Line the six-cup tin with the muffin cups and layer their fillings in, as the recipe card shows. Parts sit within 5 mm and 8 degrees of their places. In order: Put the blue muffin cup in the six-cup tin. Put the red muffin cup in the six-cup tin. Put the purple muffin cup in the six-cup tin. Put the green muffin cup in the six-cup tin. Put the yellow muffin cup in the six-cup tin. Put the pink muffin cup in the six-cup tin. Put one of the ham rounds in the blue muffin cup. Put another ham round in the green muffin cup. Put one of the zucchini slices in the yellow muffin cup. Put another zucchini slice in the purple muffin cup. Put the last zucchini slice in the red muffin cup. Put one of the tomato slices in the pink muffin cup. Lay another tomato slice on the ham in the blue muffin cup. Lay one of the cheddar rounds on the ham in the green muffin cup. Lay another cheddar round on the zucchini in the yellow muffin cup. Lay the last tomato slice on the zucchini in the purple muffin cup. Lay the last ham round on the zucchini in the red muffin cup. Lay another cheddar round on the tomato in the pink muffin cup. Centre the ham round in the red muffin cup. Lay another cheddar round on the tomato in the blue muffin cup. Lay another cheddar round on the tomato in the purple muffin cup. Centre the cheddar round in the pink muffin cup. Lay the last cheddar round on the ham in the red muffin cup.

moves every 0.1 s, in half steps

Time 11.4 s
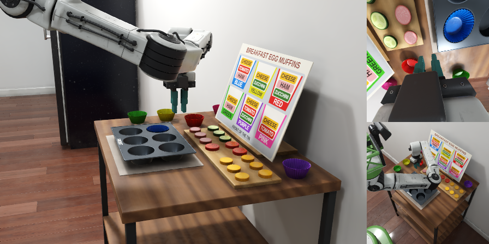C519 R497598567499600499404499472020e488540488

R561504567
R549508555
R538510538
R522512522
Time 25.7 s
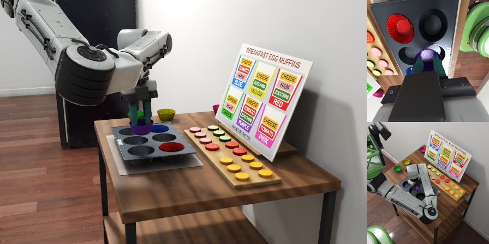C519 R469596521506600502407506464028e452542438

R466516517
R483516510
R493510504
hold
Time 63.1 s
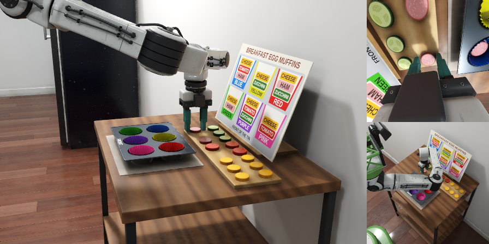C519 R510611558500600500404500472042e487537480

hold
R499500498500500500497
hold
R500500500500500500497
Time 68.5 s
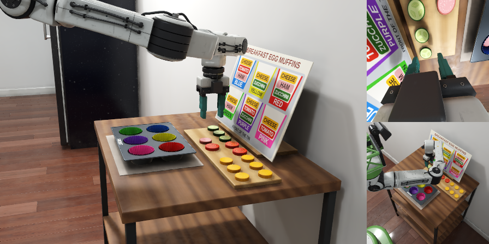C519 R524602562499600500404499472048e491530488

R505514502
hold
hold
R500500500
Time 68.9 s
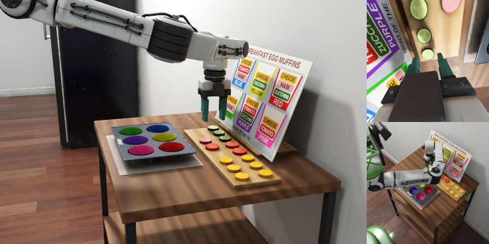C519 R525604562500600500404500472048e491531488

hold
hold
R500508500e497512502
R500520500
R498528501
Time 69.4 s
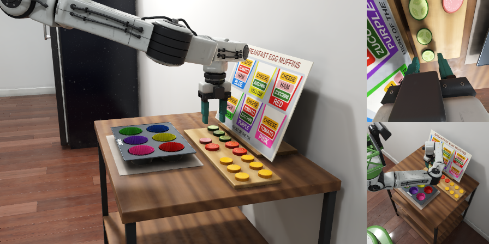C519 R525607562500600500404500472048e491533489

R499530498
R500524500
R500514500
R498506501
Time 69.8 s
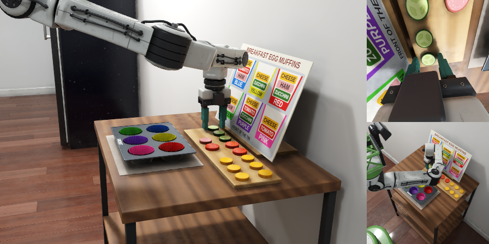C519 R525611562500600500404500472048e490536489

hold
R500500500500500500497
R500500500500500500496
hold
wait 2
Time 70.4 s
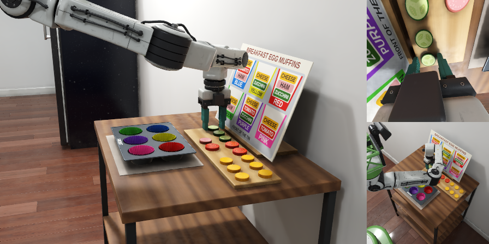C519 R525611562500600500404500472044e490536490

R500498500500500500497
hold
R500498500500500500497
hold
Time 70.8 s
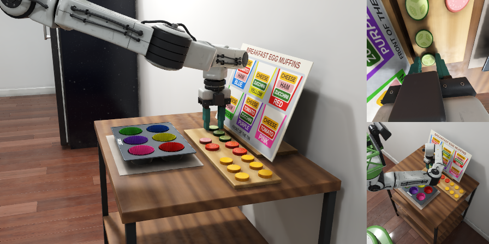C519 R525611562500600500404500472038e490536490

R499500498500502500497
hold
hold
R498498501500498500497
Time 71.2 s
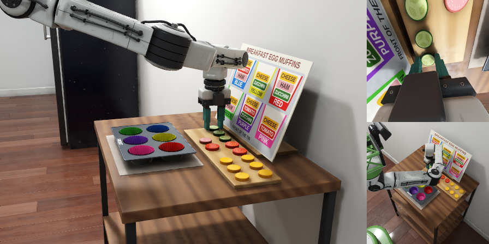C519 R525611562500600500404500473036e490536489

R498488501
R497474499500500500496
R489456488500500500509
R473446476500500500497
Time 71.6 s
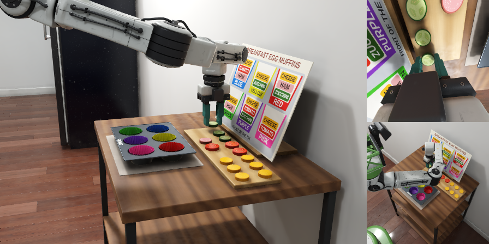C519 R525608562500600500404500473034e490533487

R453454458500500500496
R432470442500500500509
R423486433
R418494432498500501509e461506419
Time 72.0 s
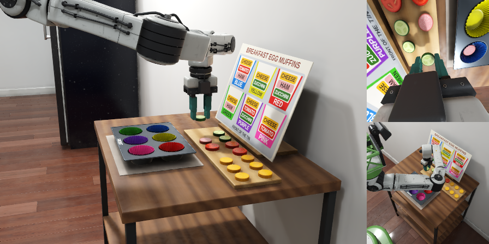C519 R512599550501600500404501473034e486530472

R417500430
R418502432
R424506435
R430510441
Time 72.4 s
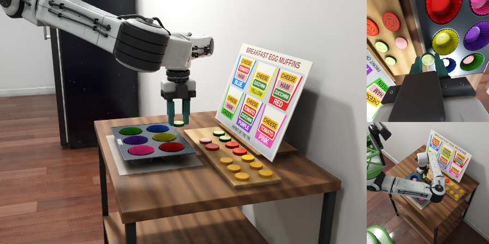C519 R495599536501600500404501472035e477531456

R447520454
R464526470
R479526484
R492518493
